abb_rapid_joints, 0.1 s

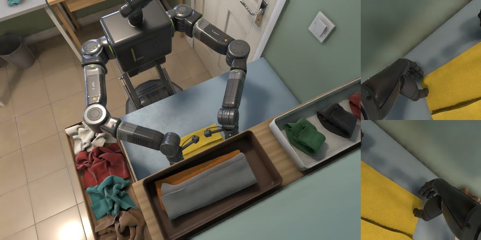R joints 99 20 -94 67 -116 65 -124, 688 -99 26, -4 0 -100, 100 -3 -4, 43, tips 15 18 124, 21 76 125, 4 76 125, -12 77 122, -27 79 110. L joints 99 24 -93 67 66 -62 49, 695 126 27, -4 0 -100, -100 3 4, 42, tips 15 -18 124, 21 -75 125, 4 -76 126, -13 -76 121, -28 -78 109. Torso joints 191. Base. Camera 844 -173 1043, -36 16 -92, 46 89 -3
T_ROB_R: MoveAbsJ [99.1,20.2,-94.0,67.0,-116.1,65.0,-124.5], vmax, fine, tool0;
T_ROB_R: g_MoveTo 42.7;
T_ROB_R: Set_thumb [14.6,18.0,124.2];
T_ROB_R: Set_index [21.0,75.7,125.2];
T_ROB_R: Set_middle [4.0,75.8,124.9];
T_ROB_R: Set_ring [-12.3,76.7,121.9];
T_ROB_R: Set_little [-27.1,78.5,109.6];
T_ROB_L: MoveAbsJ [98.7,23.6,-93.3,66.8,65.8,-61.9,48.7], vmax, fine, tool0;
T_ROB_L: g_MoveTo 42.4;
T_ROB_L: Set_thumb [14.9,-18.1,124.2];
T_ROB_L: Set_index [20.8,-75.3,125.4];
T_ROB_L: Set_middle [3.9,-75.7,125.5];
T_ROB_L: Set_ring [-12.8,-76.3,121.4];
T_ROB_L: Set_little [-27.8,-78.2,109.3];
Set_torso [191.5];
Set_base [0.0,0.0,0.0];

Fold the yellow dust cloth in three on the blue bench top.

T_ROB_R: MoveAbsJ [98.6,20.3,-94.4,67.6,-117.1,64.4,-123.5], vmax, fine, tool0;
T_ROB_R: g_MoveTo 42.9;
T_ROB_R: Set_thumb [14.8,18.0,124.3];
T_ROB_R: Set_index [21.0,75.7,125.1];
T_ROB_R: Set_little [-27.1,78.7,109.6];
T_ROB_L: MoveAbsJ [98.1,23.5,-93.4,66.7,65.3,-61.4,49.0], vmax, fine, tool0;
T_ROB_L: g_MoveTo 42.6;
T_ROB_L: Set_thumb [15.0,-17.9,124.2];
T_ROB_L: Set_index [20.7,-75.4,125.4];
T_ROB_L: Set_middle [4.0,-75.7,125.5];
T_ROB_L: Set_ring [-12.8,-76.6,121.4];
T_ROB_L: Set_little [-27.7,-78.1,109.3];
Set_base [0.2,0.0,0.0];
